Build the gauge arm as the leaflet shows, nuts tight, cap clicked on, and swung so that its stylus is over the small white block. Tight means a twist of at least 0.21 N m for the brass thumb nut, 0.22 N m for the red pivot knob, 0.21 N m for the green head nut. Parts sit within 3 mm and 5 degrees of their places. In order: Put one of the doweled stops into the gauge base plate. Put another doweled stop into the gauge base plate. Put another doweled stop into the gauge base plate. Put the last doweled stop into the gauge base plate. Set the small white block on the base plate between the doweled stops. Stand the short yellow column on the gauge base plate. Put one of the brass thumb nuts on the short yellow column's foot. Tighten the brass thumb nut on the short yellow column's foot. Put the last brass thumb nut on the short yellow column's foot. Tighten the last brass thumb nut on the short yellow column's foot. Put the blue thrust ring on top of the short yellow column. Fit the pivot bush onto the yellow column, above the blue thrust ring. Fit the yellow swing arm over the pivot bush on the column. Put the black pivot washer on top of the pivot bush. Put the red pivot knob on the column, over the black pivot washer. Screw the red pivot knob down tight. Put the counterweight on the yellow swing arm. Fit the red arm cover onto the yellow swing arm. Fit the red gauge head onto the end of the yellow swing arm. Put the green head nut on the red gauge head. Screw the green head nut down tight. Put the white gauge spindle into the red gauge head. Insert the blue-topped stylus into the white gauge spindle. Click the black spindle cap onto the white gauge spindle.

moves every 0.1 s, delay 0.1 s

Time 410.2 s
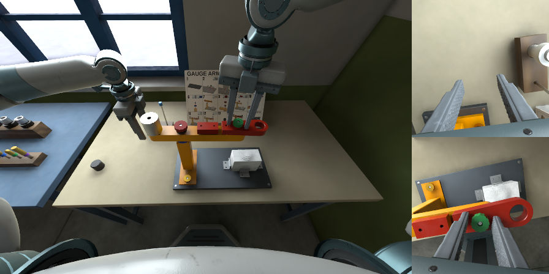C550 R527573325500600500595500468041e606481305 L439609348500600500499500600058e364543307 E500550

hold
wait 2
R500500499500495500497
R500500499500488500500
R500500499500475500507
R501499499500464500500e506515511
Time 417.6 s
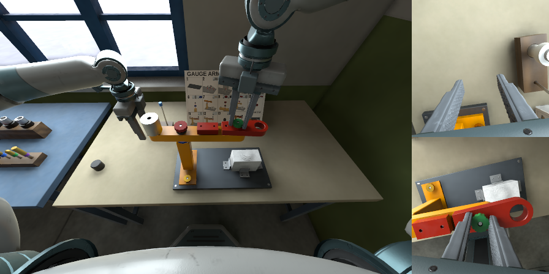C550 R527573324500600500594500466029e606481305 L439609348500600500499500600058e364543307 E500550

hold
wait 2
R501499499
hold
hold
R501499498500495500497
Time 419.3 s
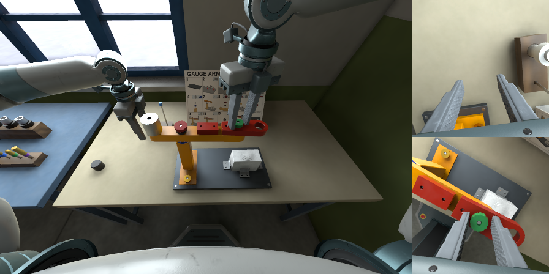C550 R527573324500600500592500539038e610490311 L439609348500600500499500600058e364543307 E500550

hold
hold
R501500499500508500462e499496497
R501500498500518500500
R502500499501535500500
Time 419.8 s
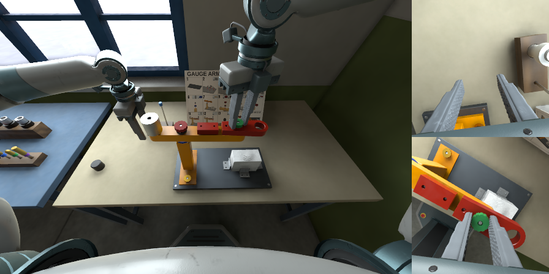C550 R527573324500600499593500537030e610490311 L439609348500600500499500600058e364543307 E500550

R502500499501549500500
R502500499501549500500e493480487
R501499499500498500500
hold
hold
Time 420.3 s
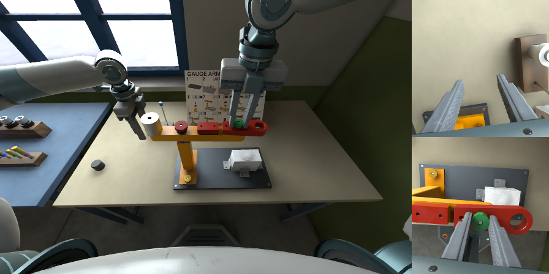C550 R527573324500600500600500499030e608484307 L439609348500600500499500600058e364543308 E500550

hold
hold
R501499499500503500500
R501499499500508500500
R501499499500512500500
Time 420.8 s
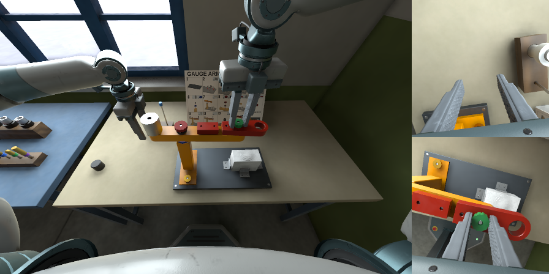C550 R527573324500600499599500511029e609487309 L439609348500600500499500600058e364543307 E500550

R501499499500514500500
R501499499500511500500
hold
hold
hold
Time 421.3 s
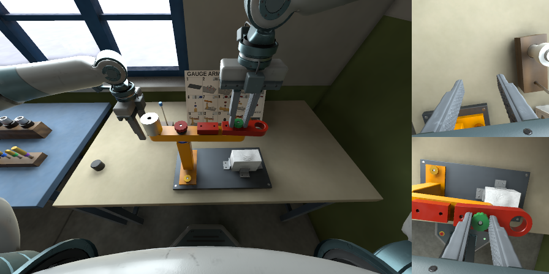C550 R527573324500600499600500499029e608486308 L439609348500600500499500600058e364543307 E500550

hold
R501499499501501500515
R501499499501501500512
hold
hold
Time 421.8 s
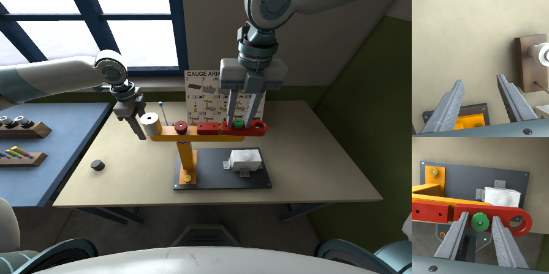C550 R527573324500600500600500498041e608485308 L439609348500600500499500600058e364543307 E500550

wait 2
R501493499500500500505 L499497507500500500511
R503485499 L497494518
R511474503 L492490538
R523468509 L489486555
R542474518e535509482 L486483568
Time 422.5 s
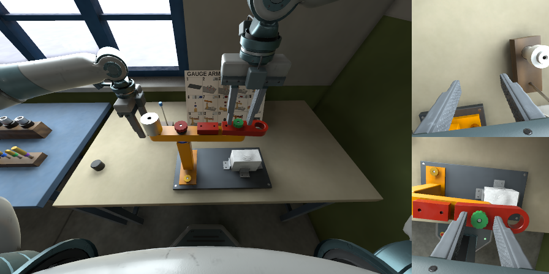C550 R528570325500600500600500498046e609484306 L438608353500600500499500600069e365543309 E500550

R558487525e546519481 L486482570
R569503529e551529483 L488484559
R572515530e550534485 L491487544
R571526529e546538487 L495492525
R568533528e542539488
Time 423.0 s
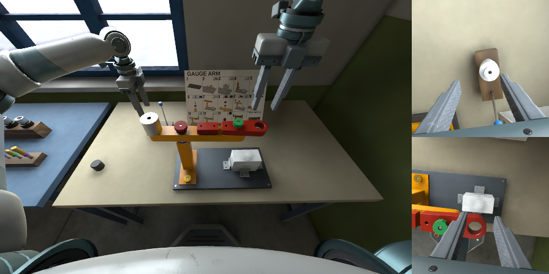C550 R551566335499600500600501498046e630494297 L432602378501600499499501600069e374541317 E500550

R565539527e537540490
R562542527e533539491
R558543525e528537492
R551541522e522533494
R539533516
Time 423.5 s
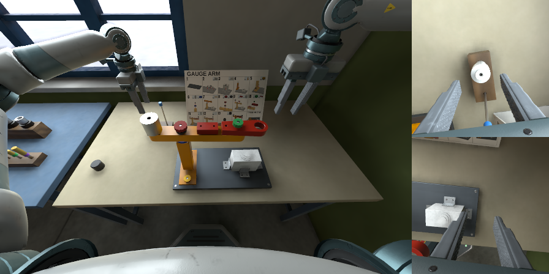C550 R576582347499600499600501498046e644510293 L432601380500600500499500600069e374541317 E500550

R527523511
R515513506
hold
hold
hold
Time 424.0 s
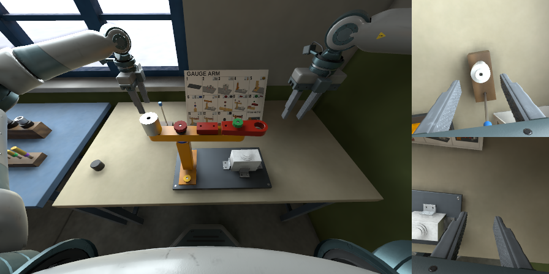C550 R585590351499600500600501498046e647514292 L432601380500600500499500600069e374541317 E500550

hold
hold
hold
R499498499 L499499499
R498498499
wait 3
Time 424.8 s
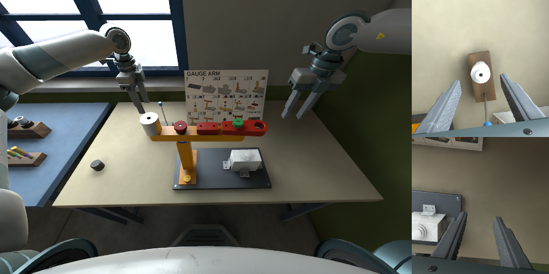C550 R585589351500600500600500497046e647514292 L431601380500600500499500600069e374541317 E500550

hold
L500505499
L499511499
L499522499
L499531500e501512502
L500535500e501514502
L500535499
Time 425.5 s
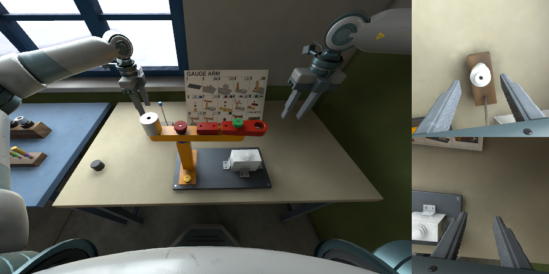C550 R585589351500600500600500497046e647514292 L431609381500600500499500600069e374544317 E500550

R500499499 L500528499
L500522499
L500513499
L500506499
hold
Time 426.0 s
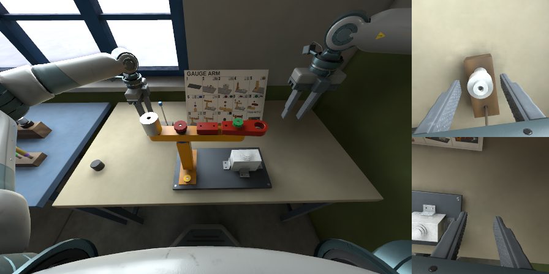C550 R585589351500600500600500497046e647514292 L431619381500600500499500600069e374548317 E500550

hold
hold
L500499499500500500460
L500499499500500500460
L500499499500500500460
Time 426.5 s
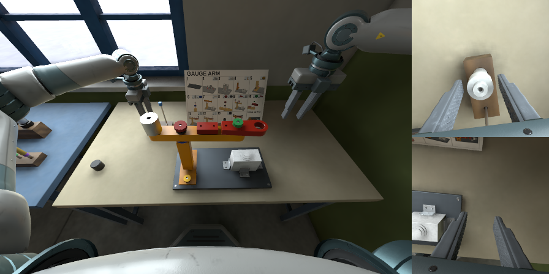C550 R585589351500600500600500497046e647514292 L431619381500600500499500600041e374549317 E500550

L500499499500500500490
L499498499500500500490
L499491499500500500490
L500480499
L500460499
L501442498
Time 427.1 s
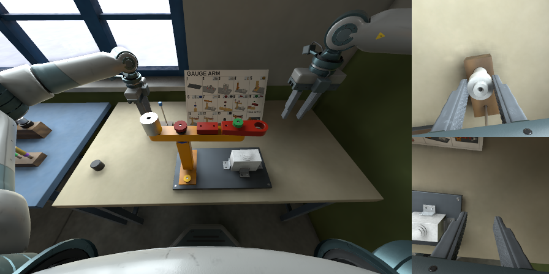C550 R585589351500600500600500497046e647514292 L431614381500600500499500600041e374547317 E500550

L506426494e506465501
L514420487e510462503
L527423477e513461504
L539430468e516463505
L550440460e520465507
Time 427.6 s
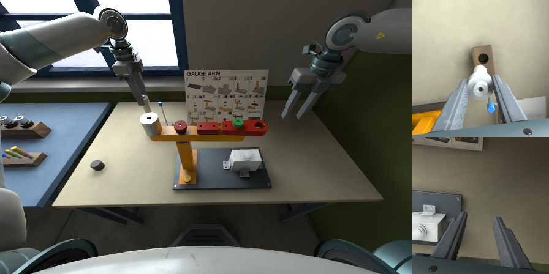C550 R585589351500600500600500497046e647514292 L436588377500600500499500600041e376535317 E500550

L556448454
L560454451
L561456450
L562457449
L562456449e539463510
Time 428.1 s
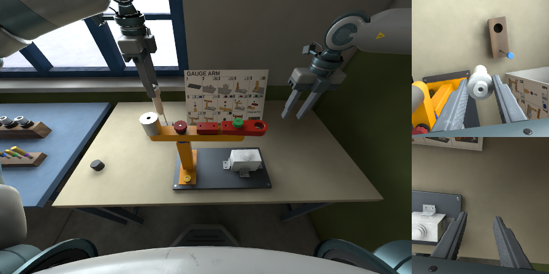C550 R585589351500600500600500497046e647514292 L461566357500600501499499600041e387519321 E500550

L562456449e543460508
L562456449e547458506
L563458450
L565459451
L568462454
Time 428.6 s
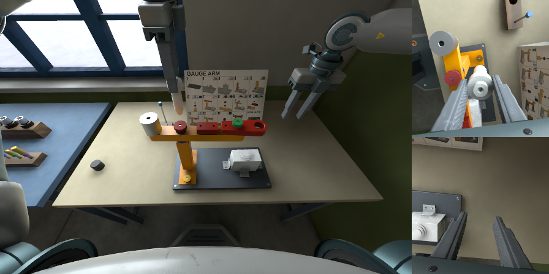C550 R585589351500600500600500497046e646514292 L486549338500600501499499600041e405503323 E500550

L571465457e566463500
L575470463e571467499
L579476470e576472497
L583488481e581483499
L584499492e582493500
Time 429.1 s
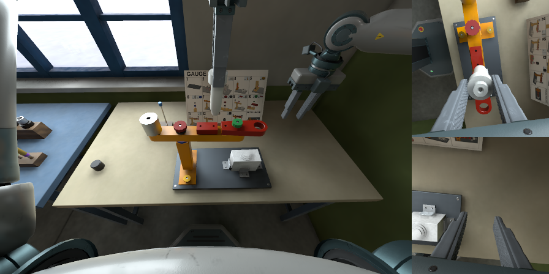C550 R585590351500600500600500497046e646514292 L516538325499600500499500600041e434490323 E500550

L581509500e579503501
L572515504e571509500
L551520504e549512502
L528521502
L510516501
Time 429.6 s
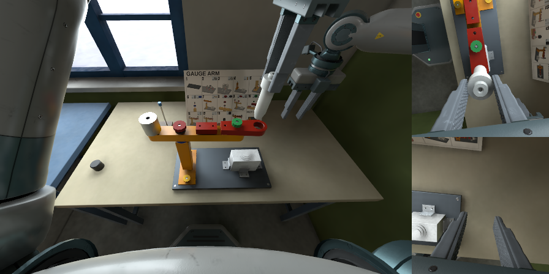C550 R584590351500600500600500497046e645514292 L542544325499600500499500600041e458491323 E500550

hold
hold
hold
hold
hold
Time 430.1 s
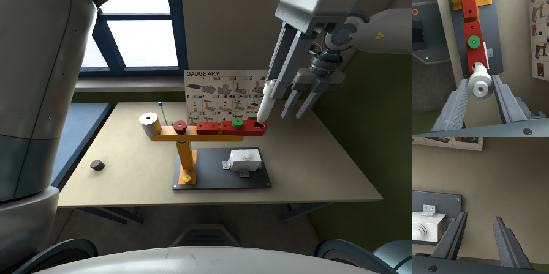C550 R585590351500600500600500498046e646514292 L543546326500600500499500600041e459492324 E500550

L498501497
L498503495
L498507494
L499510495
L499510496
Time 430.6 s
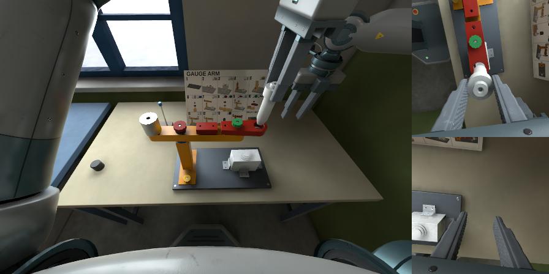C550 R585590351500600500600500497046e646514292 L543548325500600500499500600041e459493324 E500550

L499508498
hold
hold
hold
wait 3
L498499498
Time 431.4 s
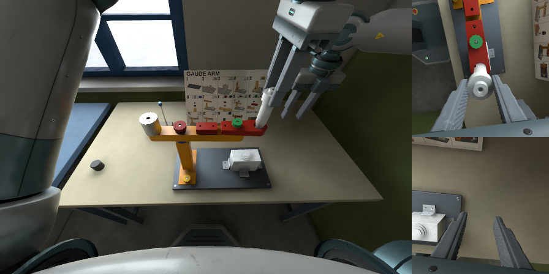C550 R585590351500600500600500497046e646514292 L543551324500600500499500600041e459494325 E500550

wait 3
L498503499
L498508499
L498518499
L499528499
L499536499e499517510
